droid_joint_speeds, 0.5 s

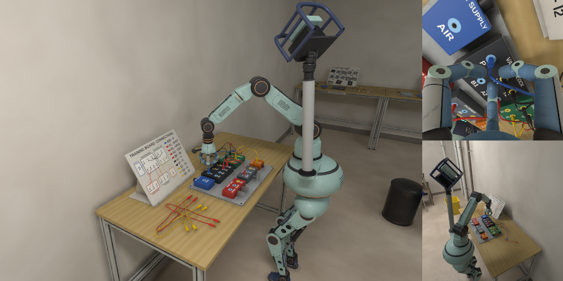R joints -36 39 88 -5 49 99, 439 324 917, -2 -1 -100, 50 -87 0, 22, tips 0 -19 133, 17 9 132, -16 9 132. Torso joints 290. Base. Camera -302 1486 1661, 49 -78 -39, -85 -53 0

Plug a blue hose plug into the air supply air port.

[0.35, 0.15, -0.50, -0.05, 0.65, -1.40, 0.84, 0.000, 0.000, 0.000, 0.000, 0.000, 0.000, 0.000, 0.000, 0.000, 0.000, 0.000, 0.000, 0.000]
